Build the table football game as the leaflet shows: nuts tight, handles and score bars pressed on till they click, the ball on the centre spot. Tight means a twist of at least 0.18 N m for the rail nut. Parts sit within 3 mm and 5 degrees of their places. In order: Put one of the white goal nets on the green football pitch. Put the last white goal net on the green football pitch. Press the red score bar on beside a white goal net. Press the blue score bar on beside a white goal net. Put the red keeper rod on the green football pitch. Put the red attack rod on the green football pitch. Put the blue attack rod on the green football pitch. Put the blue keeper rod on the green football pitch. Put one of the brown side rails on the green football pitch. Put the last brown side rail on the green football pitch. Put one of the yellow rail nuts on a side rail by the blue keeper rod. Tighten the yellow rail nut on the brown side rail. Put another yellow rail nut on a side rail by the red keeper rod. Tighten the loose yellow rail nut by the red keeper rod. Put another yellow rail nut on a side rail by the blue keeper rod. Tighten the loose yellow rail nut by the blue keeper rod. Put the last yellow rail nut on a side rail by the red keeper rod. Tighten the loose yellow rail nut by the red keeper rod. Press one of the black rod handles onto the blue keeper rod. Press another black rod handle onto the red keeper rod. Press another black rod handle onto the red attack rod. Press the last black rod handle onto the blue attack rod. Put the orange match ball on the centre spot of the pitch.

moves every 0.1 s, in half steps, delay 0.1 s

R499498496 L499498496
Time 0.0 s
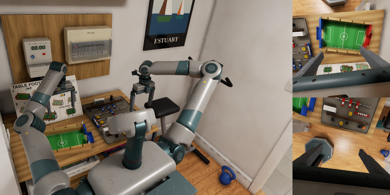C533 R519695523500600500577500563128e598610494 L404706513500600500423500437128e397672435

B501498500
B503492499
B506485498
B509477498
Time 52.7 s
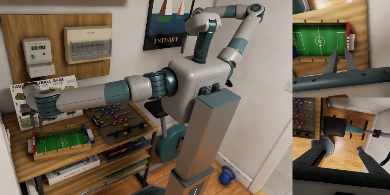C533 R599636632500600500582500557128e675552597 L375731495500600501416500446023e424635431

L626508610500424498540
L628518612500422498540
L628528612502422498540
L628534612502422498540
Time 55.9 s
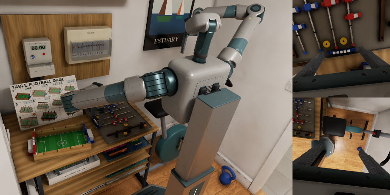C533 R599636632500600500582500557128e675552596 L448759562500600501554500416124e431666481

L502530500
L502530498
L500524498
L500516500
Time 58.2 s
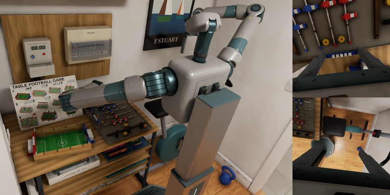C533 R599636632500600500582500557128e675552597 L447751558500600501553501415112e429662477

L474452346498516498500e475438362
L474488344498516498500e487448364
L476516356498514498500e497460377
L482536394498510498500e503478415
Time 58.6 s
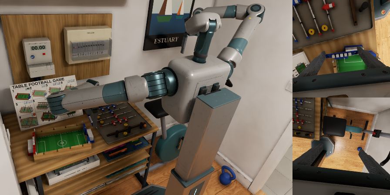C533 R599636632500600500582500557128e675552597 L443742536500600501546501411112e424652455

L488540435500506500500e505494453
L497528470e503502483
L500514488e503506495
hold
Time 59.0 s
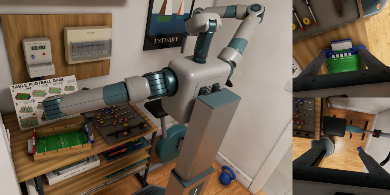C533 R599636632500600500582500557128e675552597 L440748522500600500542500409112e425650444

hold
hold
L504504497
L504508497
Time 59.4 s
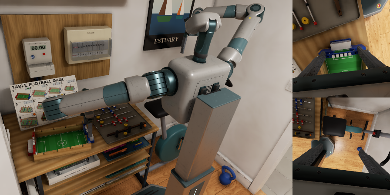C533 R599636632500600500582500557128e675551597 L440748522500600500541500409112e425650443

L504512497
L502512498
L502516498
L502518498
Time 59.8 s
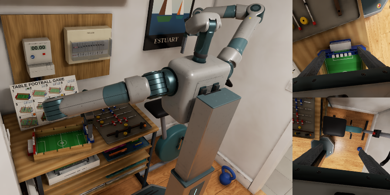C533 R599636632500600500582500557128e675551597 L441750521500600500542500409112e425651443

L502518498
L502518498
L502512498498502500500
hold
